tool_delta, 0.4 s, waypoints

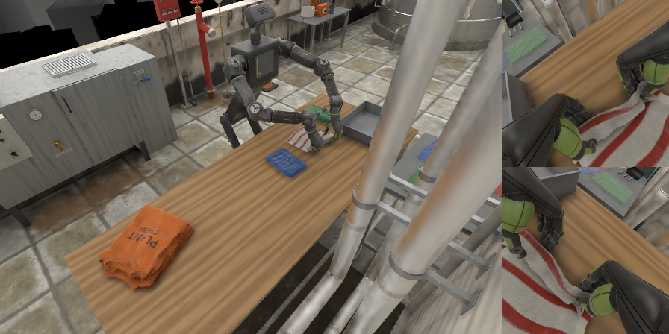R 347 1082 1313, -13 95 28, 77 28 -57, 4, tips 16 34 126, 25 53 126, 3 54 127, -13 49 123, -28 50 109. L 451 1071 1400, -32 94 13, -52 -29 81, 42, tips 15 -18 124, 21 -75 126, 4 -75 126, -13 -76 121, -27 -78 110. Base. Camera 1113, -3 68 73, 100 4 0

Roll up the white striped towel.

R500500500501500500496t504538482i494482491m502488494r500498499l500500500 L483500505493499494489t501493499i500504499m500502499r500502500l500502500 B500500500
